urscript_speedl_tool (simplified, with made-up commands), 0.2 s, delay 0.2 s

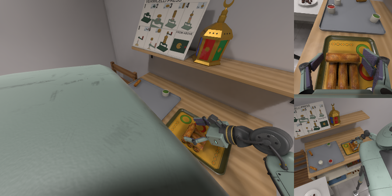R 218 438 250, -50 69 52, 66 -8 75, 105. Base. Head 58 42. Camera 516, 0 67 74, 100 0 0

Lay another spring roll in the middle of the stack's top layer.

speedl(in_tool([0.183, -0.012, 0.067, 0.20, 0.05, -0.16]), a=5)
rq_move(13)
set_base([0.000, 0.000, 0.00])
set_head([0.00, 0.00])
